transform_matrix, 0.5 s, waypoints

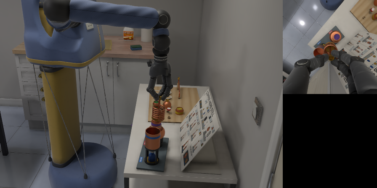R 750 -537 337, 0 1 -100, 59 81 1, 5, tips 0 -14 176, 15 13 177, -15 13 178. Base. Camera 1086 -1845 994, -28 86 -43, 95 32 2
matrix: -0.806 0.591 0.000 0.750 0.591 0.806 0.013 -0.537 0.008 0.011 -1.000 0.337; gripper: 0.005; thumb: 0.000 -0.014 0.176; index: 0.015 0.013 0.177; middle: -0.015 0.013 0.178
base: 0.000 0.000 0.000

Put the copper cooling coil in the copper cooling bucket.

matrix: -0.786 0.618 0.003 0.748 0.618 0.786 0.002 -0.615 -0.001 0.004 -1.000 0.331; gripper: 0.000; thumb: 0.000 0.000 0.170; index: 0.015 0.003 0.173; middle: -0.015 0.000 0.173
